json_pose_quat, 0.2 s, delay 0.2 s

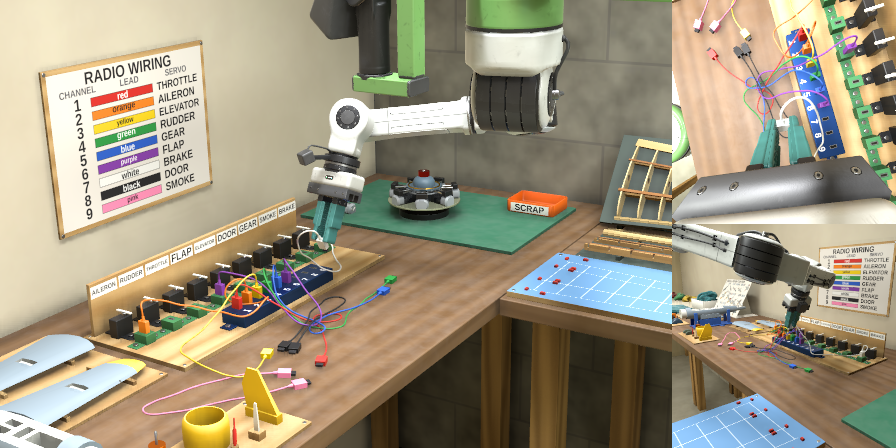R 757 -65 137, 1 42 -91, 100 -3 -1, 17. Base. Camera -406 1360 756, 59 -74 -31, -79 -61 -3
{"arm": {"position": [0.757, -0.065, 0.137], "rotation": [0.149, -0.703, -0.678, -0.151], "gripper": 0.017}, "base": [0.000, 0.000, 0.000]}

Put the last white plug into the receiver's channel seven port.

{"arm": {"position": [0.832, -0.081, 0.103], "rotation": [0.300, -0.627, -0.659, -0.287], "gripper": 0.000}}
